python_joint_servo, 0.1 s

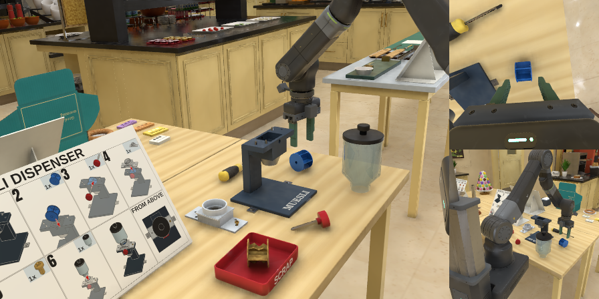R joints 19 52 82 0 45 11, 541 -238 858, 0 0 -100, -50 -87 0, 60. Torso joints 489. Base. Camera 281 1008 1325, 35 -86 -36, -93 -36 -6
arm.servo_j([0.336, 0.915, 1.438, -0.005, 0.787, 0.192])
arm.gripper.move(0.060)
torso.move(0.489)
base.move(0.000, 0.000, 0.000)

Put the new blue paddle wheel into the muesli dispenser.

arm.servo_j([0.347, 0.965, 1.371, 0.022, 0.861, 0.163])
